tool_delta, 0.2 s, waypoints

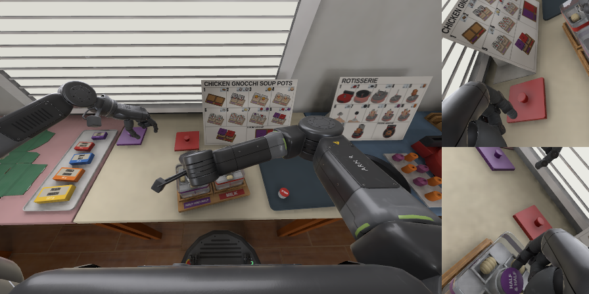R -108 488 254, 0 100 0, -48 0 88, 21, tips 14 22 124, 15 72 125, 6 44 65, -10 42 57, -22 41 52. L -292 425 401, 1 100 1, -86 1 -51, 33, tips 15 -13 124, 15 -80 125, 6 -43 74, -10 -41 66, -21 -39 60. Base. Head -1 50. Camera 587, 0 79 62, 100 0 0

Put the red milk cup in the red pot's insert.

R499499479499499498508t501493500i500506500m500499504r500498503l500500503 L500500500500500500501t500500500i500499500m500499499r500500500l500500500 B500500500
